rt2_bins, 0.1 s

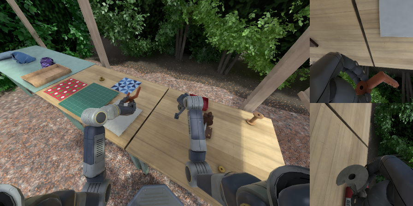R 590 -240 116, 27 -50 -82, 88 48 -1, 16, tips 16 30 124, 24 60 125, 7 61 126, -10 43 56, -22 42 50. L 552 118 225, 98 -19 0, 10 53 84, 19, tips 14 -29 125, 23 -62 125, 6 -64 125, -10 -43 56, -22 -42 51. Base. Camera 114 -4 637, 70 -4 -71, -5 -100 0

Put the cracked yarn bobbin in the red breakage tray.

0 139 114 125 127 128 115 252 128 128 128 128 128 128 128 128 128 128 128 128 128 128 128 128 128 128 128 128 128 245 128 128 128 128 128 128 128 128 128 128 128 128 128 128 128 128 128 128
